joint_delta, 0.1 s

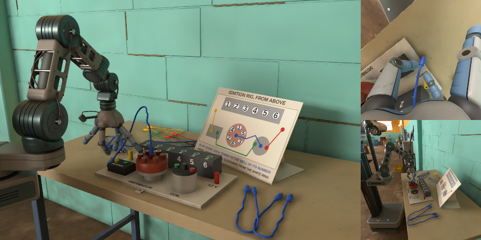R joints 45 -72 17 120 0 43 1, 475 37 65, 0 0 -100, 90 44 0, 25, tips 0 -22 158, 124 0 138, 0 22 158, -124 0 138. Torso joints 571. Base. Camera -135 -1112 529, 62 74 -27, 76 -65 -2

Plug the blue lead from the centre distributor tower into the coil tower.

R492499539511503453502501t500499500i500500500m500501500r500500500
